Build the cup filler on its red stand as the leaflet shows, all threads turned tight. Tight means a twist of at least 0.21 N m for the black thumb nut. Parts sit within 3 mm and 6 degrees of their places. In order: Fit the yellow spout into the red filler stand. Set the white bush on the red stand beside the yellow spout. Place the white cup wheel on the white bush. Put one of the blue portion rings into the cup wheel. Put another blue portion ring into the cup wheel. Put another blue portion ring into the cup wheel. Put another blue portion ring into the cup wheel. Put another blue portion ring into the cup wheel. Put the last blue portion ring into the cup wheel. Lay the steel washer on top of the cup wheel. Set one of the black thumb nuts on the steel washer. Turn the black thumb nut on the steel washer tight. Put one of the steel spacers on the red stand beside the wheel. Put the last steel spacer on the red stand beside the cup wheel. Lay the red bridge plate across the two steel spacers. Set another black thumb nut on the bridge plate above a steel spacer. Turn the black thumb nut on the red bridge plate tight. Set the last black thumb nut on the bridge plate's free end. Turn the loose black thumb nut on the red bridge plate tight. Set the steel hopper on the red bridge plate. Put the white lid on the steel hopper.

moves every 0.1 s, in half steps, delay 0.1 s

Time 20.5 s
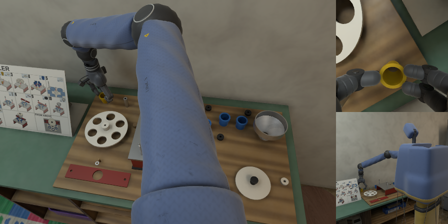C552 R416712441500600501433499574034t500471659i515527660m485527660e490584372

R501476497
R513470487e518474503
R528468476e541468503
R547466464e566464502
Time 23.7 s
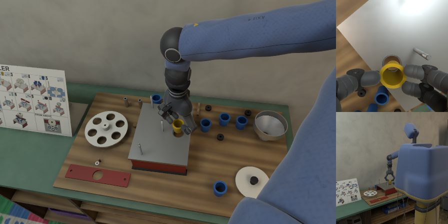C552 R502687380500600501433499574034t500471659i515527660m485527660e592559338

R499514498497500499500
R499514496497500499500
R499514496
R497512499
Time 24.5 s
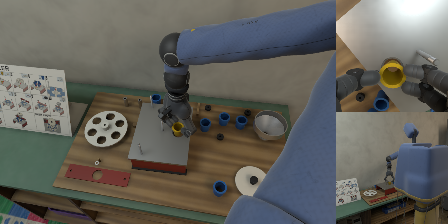C552 R502692380501600499433502574034t500471659i515527660m485527660e590561340

R499516496
R499516498
R499518498
R497518499
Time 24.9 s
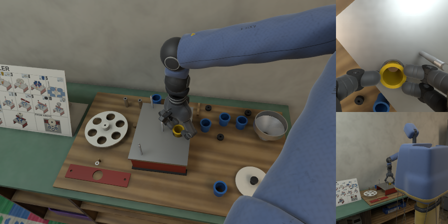C552 R503696380501600499433502574034t500471659i515527660m485527660e590563341

R497518497
R497514497
R497508499
R497504499
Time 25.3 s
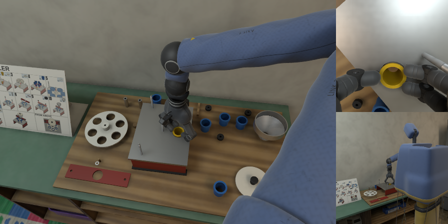C552 R503700379501600499433502574034t500471659i515527660m485527660e590566342

hold
hold
R499498498t500503498i500498499m500498499
Rt500501499i500499500m500499500
R497496497t500499500i500501500m500501500
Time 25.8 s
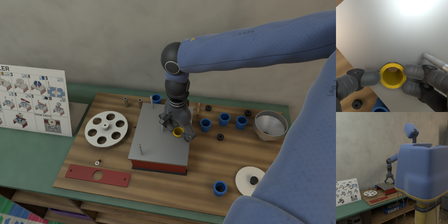C552 R503700380501600499433502574034t500471659i515527660m485527660e590566342

R497494497t500498500i500502500m500502500
R504486494500502500500t500496500i500504500m500504500
R516480491t500495500i500505500m500505500
R538484481500504500500t500497500e536486467
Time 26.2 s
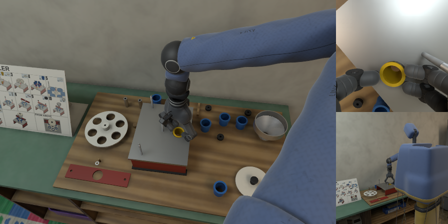C552 R503698379501600499433502574037t500469659i515529660m485529660e591565341

R561496469e553490451
R582506461500504500500e569502435
R593512455500506500500e574510425
R596516454e574512419
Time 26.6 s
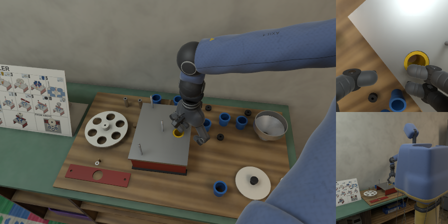C552 R516697374501600499435501576044t500466659i515532660m485532660e602564331

R596518454502504499500e576516410
R598520453502506499500e574516404
R596520454e566520405
R598520453499504498500
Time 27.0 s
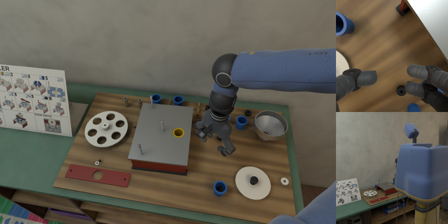C552 R538700364501600500438500578044t500466659i515532660m485533660e618567311

R594520454499506498500e562542393
R596520454500506500500e556542389
R598522453500504500500e550526389
R597518456502504499500
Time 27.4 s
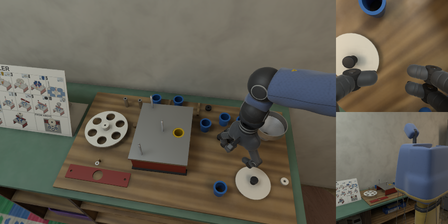C552 R560705354500600499441501581044t500466659i515532660m485533660e632574288

R596520454501506497500
R594520454
R593520457500504500500
R584516460502506499500
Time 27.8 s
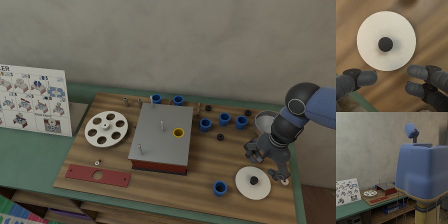C552 R582709344501600500443500582044t500466659i515532660m485533660e639579266

R575514465
R556512473499504498500
R538508481
R518504490
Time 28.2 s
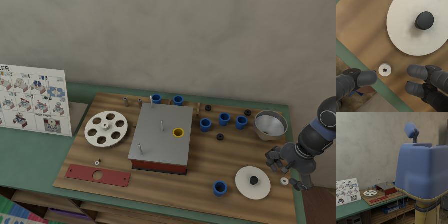C552 R598712337500600500446500584044t500466659i515532660m485533660e642582249

hold
R497500499502500499500
hold
hold
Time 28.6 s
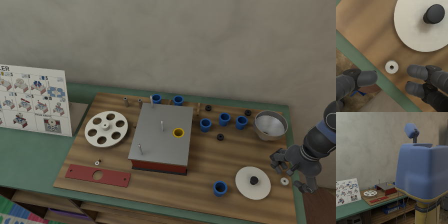C552 R601713336501600500447500585044t500466659i515532660m485533660e643582247

hold
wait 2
R497498499
hold
hold
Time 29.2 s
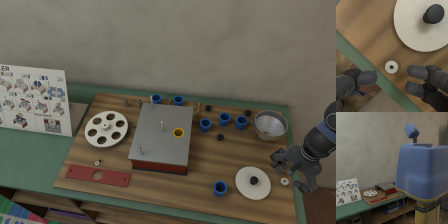C552 R601713336501600501447500585044t500466659i515532660m485533660e643582246

hold
R497516499t500502500i500495500m500495500
R497530499
R499538498t500502500
R501538496t500503500i500500499m500500499
